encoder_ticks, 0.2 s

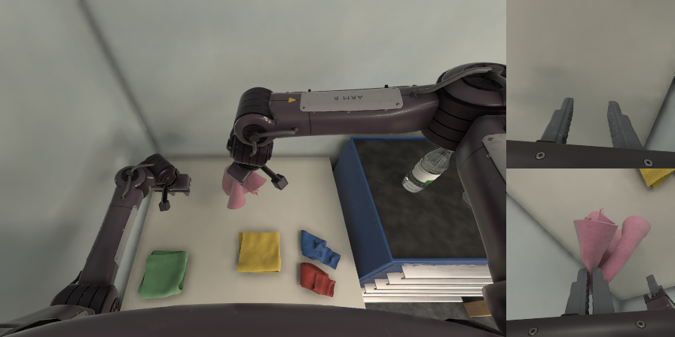R joints 90 15 -102 98 -70 -25 117, 506 18 1110, 41 7 -91, -75 60 -29, 4. L joints 13 13 -2 75 -42 -71 42, 544 258 912, 21 0 -98, 1 100 1, 39. Torso joints 941. Base. Head 0 54. Camera 130 1 1641, 58 0 -82, 0 -100 0
3074,2215,882,3162,1251,1763,3380,4,2197,2197,2025,2901,1567,1244,2526,39,941,0,0,2048,2048,2667

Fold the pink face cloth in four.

3073,2253,881,3158,1269,1756,3438,2,2197,2197,2025,2902,1566,1243,2526,39,940,0,0,2048,2048,2667
